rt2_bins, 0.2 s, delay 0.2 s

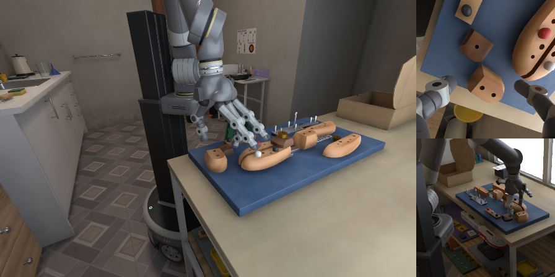R 335 -378 102, 9 -2 -100, 95 -29 9, 86, tips 0 -55 176, 30 125 157, 0 53 178, -30 124 157. Base. Camera 497 -854 343, -34 83 -43, 93 36 -5

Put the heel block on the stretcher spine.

0 129 120 125 130 131 88 111 128 128 128 128 128 128 128 128 128 128 128 128 128 128 128
